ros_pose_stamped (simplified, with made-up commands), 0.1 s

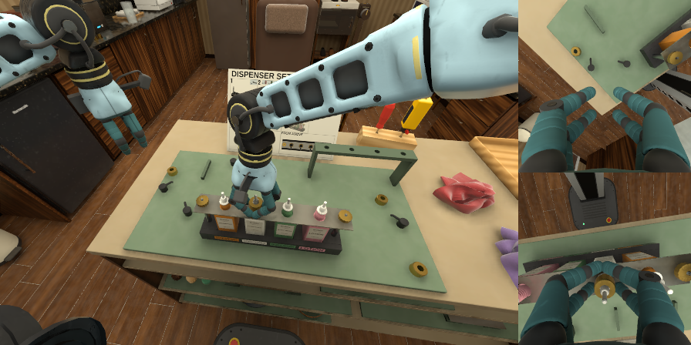R 366 55 165, -16 1 -99, 13 99 -1, 0, tips 18 -9 126, 19 3 125, -19 21 131, -19 -21 131. L 445 347 259, 0 0 -100, -65 -76 0, 23, tips 19 19 131, 19 -20 131, -19 -20 131, -19 20 131. Base. Camera 131 12 549, 66 9 -74, 13 -99 0
right_pose: {position: {x: 0.3659, y: 0.0550, z: 0.1649}, orientation: {x: -0.067, y: -0.995, z: -0.001, w: 0.079}}
right_gripper: {position: 0.0000}
right_thumb: {thumb_x: 0.0185, thumb_y: -0.0086, thumb_z: 0.1262}
right_index: {index_x: 0.0186, index_y: 0.0033, index_z: 0.1247}
right_middle: {middle_x: -0.0186, middle_y: 0.0208, middle_z: 0.1308}
right_ring: {ring_x: -0.0186, ring_y: -0.0207, ring_z: 0.1309}
left_pose: {position: {x: 0.4454, y: 0.3469, z: 0.2588}, orientation: {x: -0.939, y: 0.344, z: 0.002, w: 0.002}}
left_gripper: {position: 0.0227}
left_thumb: {thumb_x: 0.0186, thumb_y: 0.0193, thumb_z: 0.1313}
left_index: {index_x: 0.0186, index_y: -0.0197, index_z: 0.1310}
left_middle: {middle_x: -0.0186, middle_y: -0.0196, middle_z: 0.1310}
left_ring: {ring_x: -0.0186, ring_y: 0.0196, ring_z: 0.1309}
base: {forward: 0.0000, left: 0.0000, turn_left: 0.000}

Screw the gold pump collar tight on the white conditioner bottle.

right_pose: {position: {x: 0.3658, y: 0.0545, z: 0.1650}, orientation: {x: -0.059, y: -0.995, z: -0.003, w: 0.080}}
right_thumb: {thumb_x: 0.0185, thumb_y: -0.0111, thumb_z: 0.1277}
right_index: {index_x: 0.0186, index_y: 0.0048, index_z: 0.1252}
right_middle: {middle_x: -0.0186, middle_y: 0.0033, middle_z: 0.1238}
right_ring: {ring_x: -0.0186, ring_y: -0.0027, ring_z: 0.1239}
left_pose: {position: {x: 0.4457, y: 0.3469, z: 0.2587}, orientation: {x: -0.939, y: 0.344, z: 0.002, w: 0.002}}
left_thumb: {thumb_x: 0.0186, thumb_y: 0.0192, thumb_z: 0.1316}
left_middle: {middle_x: -0.0186, middle_y: -0.0201, middle_z: 0.1311}
left_ring: {ring_x: -0.0186, ring_y: 0.0194, ring_z: 0.1308}
